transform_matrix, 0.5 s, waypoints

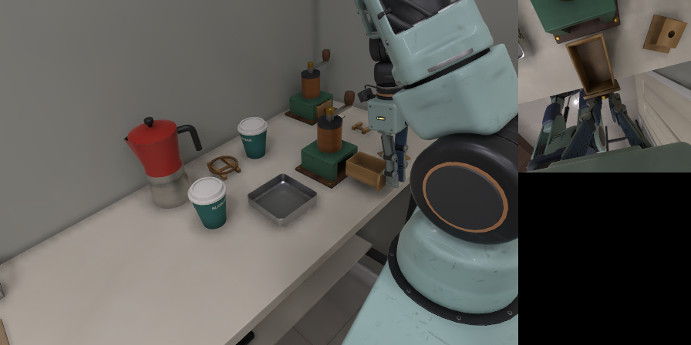R 189 -292 63, -16 4 -99, -18 -98 -1, 16. Base. Camera 29 334 543, 53 -61 -59, -80 -60 -10
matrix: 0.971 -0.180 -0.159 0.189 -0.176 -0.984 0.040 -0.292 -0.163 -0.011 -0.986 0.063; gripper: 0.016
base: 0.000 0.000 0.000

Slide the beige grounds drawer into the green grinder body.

matrix: 0.971 -0.183 -0.153 0.190 -0.179 -0.983 0.038 -0.292 -0.157 -0.009 -0.988 0.046; gripper: 0.000
